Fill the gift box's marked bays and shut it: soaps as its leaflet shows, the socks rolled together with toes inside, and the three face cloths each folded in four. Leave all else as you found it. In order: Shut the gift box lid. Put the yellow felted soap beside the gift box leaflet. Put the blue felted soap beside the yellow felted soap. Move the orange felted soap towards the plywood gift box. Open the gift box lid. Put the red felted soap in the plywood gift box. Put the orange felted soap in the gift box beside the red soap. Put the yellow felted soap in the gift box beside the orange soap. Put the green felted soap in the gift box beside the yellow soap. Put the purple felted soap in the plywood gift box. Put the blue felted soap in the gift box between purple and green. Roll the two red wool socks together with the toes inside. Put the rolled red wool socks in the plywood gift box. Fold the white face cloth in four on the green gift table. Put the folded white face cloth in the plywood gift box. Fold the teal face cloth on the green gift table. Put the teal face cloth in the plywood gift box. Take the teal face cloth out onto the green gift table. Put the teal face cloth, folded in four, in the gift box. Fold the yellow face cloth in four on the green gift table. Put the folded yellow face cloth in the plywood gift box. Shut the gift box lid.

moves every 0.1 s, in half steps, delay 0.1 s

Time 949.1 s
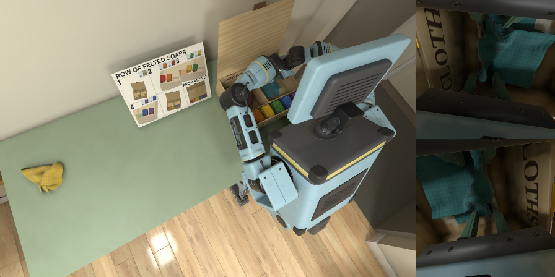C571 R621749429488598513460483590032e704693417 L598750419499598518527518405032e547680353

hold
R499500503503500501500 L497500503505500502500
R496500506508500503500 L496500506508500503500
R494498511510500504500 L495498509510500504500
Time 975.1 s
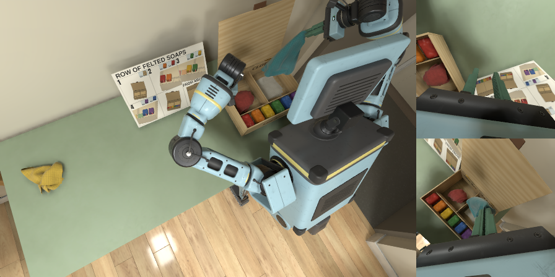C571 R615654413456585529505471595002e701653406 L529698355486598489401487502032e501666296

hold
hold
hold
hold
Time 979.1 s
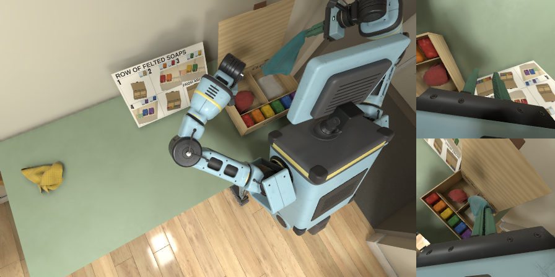C571 R615654413456585529505471595002e701653406 L529698355486598489401487502032e501666296

hold
hold
hold
hold
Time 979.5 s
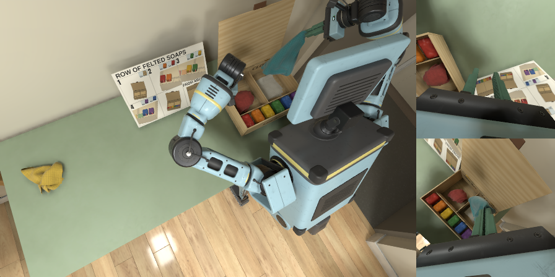C571 R615654414456585529505471595002e701653406 L529698355486598489401487502032e501666296

hold
hold
R495488493502496504500e502492495
R490474487503492507500
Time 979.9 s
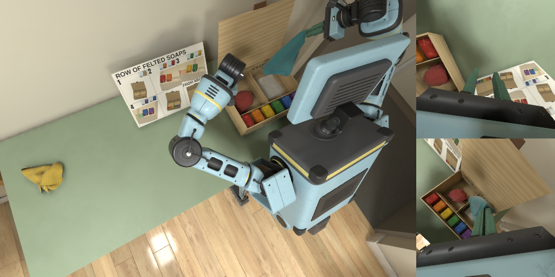C571 R615654413456585529505471595002e701653406 L529698355486598489401487502032e501666296

R485462480506490508500
R479454476506490508500
R478452474506490510500
R479456476506488510500
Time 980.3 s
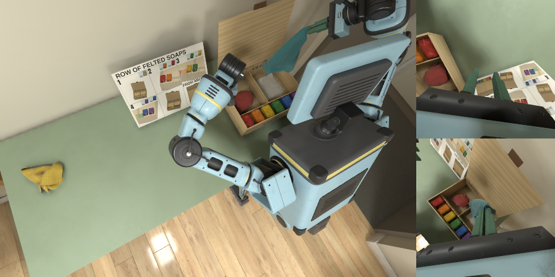C571 R612645409448581528500467594002e699650404 L529698355486598489401487502032e501666296

R486462482506490508500
R490474487504494505500
R495488493
R497496499
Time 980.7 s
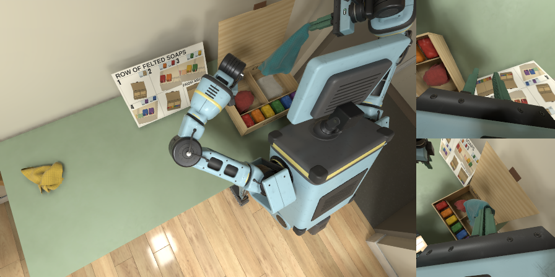C571 R609638405443577528496463593002e697647403 L529698355486598489401487502032e501666296

hold
hold
hold
hold
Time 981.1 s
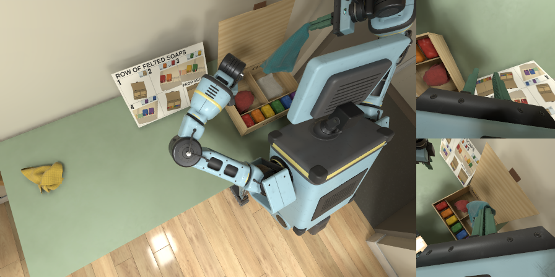C571 R608638405442577528496463593002e696647403 L529698355486598489401487502032e501666296

hold
hold
hold
B500501500
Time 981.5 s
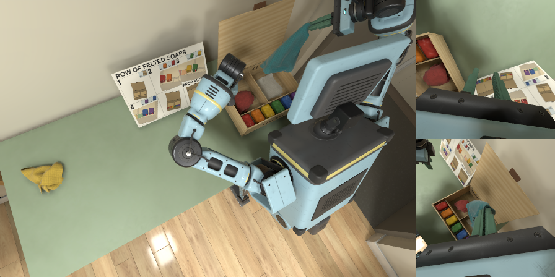C571 R608638405442577528496463593002e696647403 L529698355486598489401487502032e501666296

B499504500
B498507500
B497511501
B497515501
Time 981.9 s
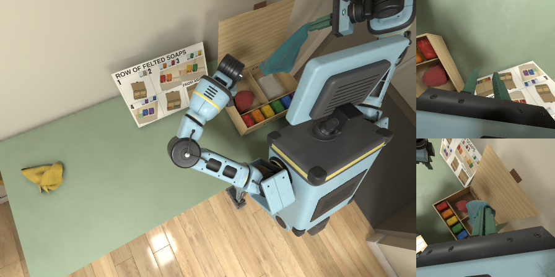C571 R607638404442577528496463593002e695647402 L528698353486598489401487502032e500666295

B496518501
B495521500
B494524501
B493526501
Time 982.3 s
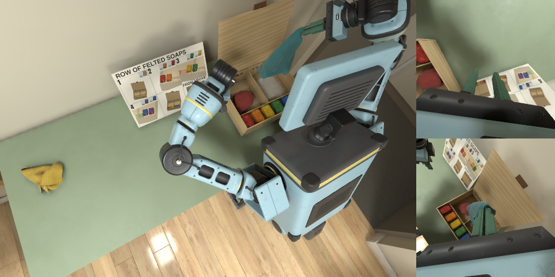C571 R601638399442577528496463593002e689647397 L522698349486598489401487502032e494666290

B493529501
B493531501
B492533501
B491535501
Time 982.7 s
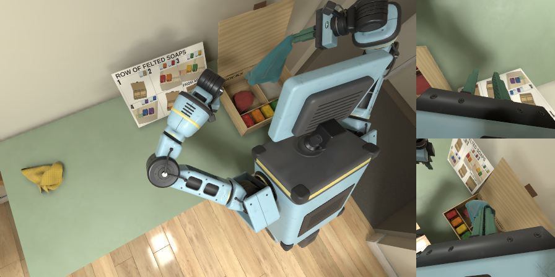C571 R589638389442577528496463593002e679647388 L510698338487598489401487501032e484666280

B491536502
B491537502
B491537501
B491538501
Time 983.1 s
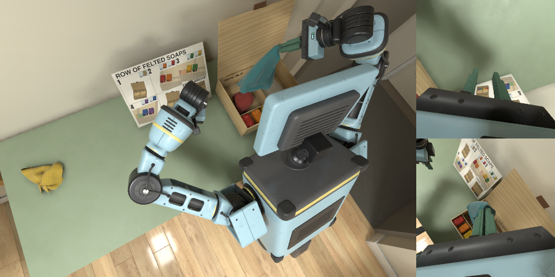C571 R576638377442577527495463593002e666647377 L498698326487598489401487501032e472666268

B491538502
B491537502
B491536501
B491535501
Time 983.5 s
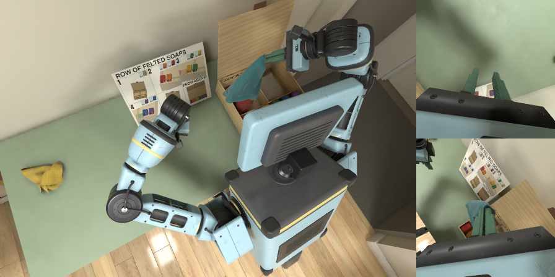C571 R563638365442577527495463593002e653647366 L485698314487598489401487500032e459666256

B492534501
B492532501
B493530501
B493528502
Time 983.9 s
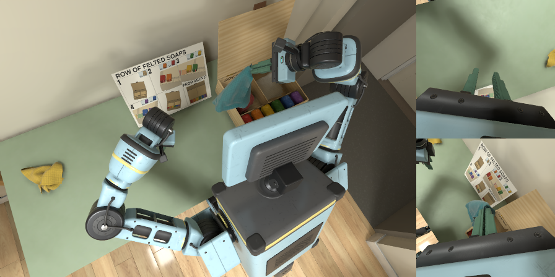C571 R551638355442577527494463593002e641647355 L473698303487598489401487500032e447666245

B494525501
B495522501
B495519501
B496516501
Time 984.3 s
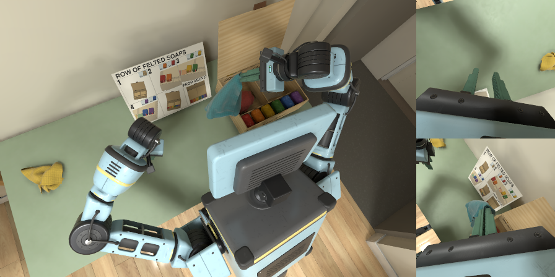C571 R543638347442577527494463593002e632647348 L465698295487598489401487500032e439666237

B497512500
B498509500
B499505500
hold
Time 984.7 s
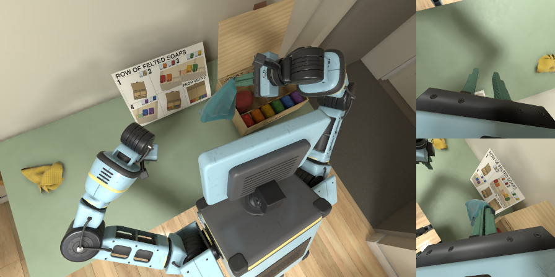C571 R539638344442577527494463593002e627647344 L461698292487598489401487500032e434666232

hold
hold
hold
hold
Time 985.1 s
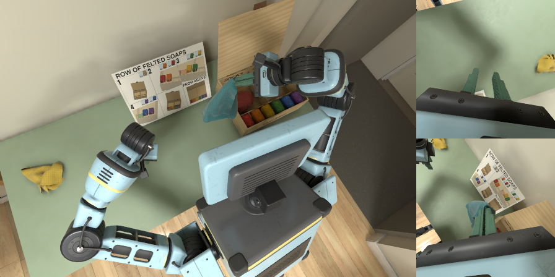C571 R539638344442577527494463593002e627647344 L461698292487598489401487500032e434666232

hold
hold
hold
hold
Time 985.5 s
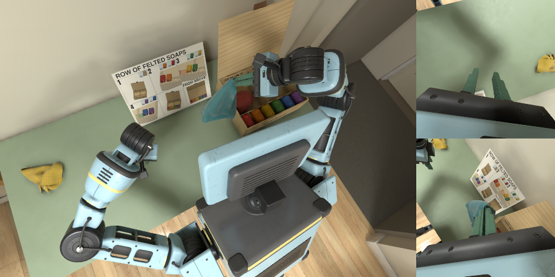C571 R539638344442577527494463593002e627647344 L461698292487598489401487500032e434666232

hold
hold
hold
hold
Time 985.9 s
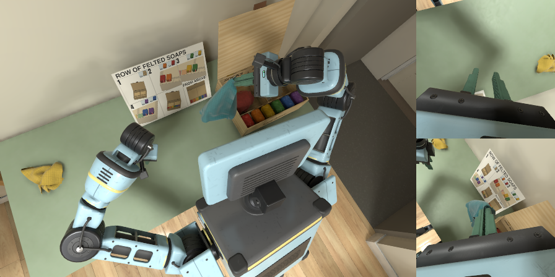C571 R539638344442577527494463593002e627647343 L461698292487598489401487500032e434666232

hold
hold
hold
hold
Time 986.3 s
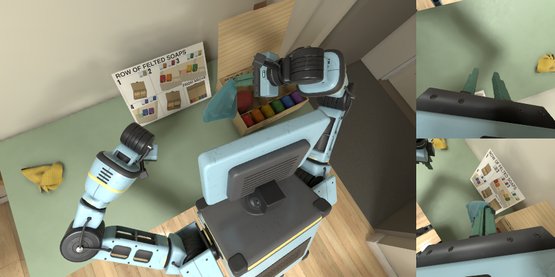C571 R539638344442577527494463593002e627647343 L461698292487598489401487500032e434666232

hold
hold
hold
hold
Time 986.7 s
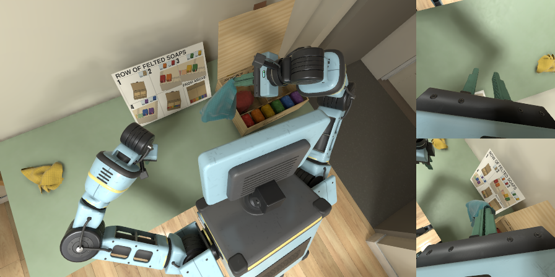C571 R539638344442577527494463593002e627647343 L461698292487598489401487500032e434666232

hold
hold
hold
hold
